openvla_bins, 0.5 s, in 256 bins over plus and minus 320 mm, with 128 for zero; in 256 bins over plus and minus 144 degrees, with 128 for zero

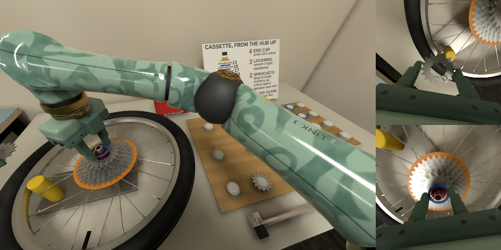R -230 60 357, -1 73 68, 27 -65 71, 43. L -420 61 296, -1 73 69, 81 41 -42, 71. Base. Head -14 43. Camera 442, 0 -73 -68

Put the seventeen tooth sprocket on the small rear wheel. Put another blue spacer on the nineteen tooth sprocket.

128 131 131 128 128 128 76 128 128 128 128 128 128 145 128 128 128 128 128
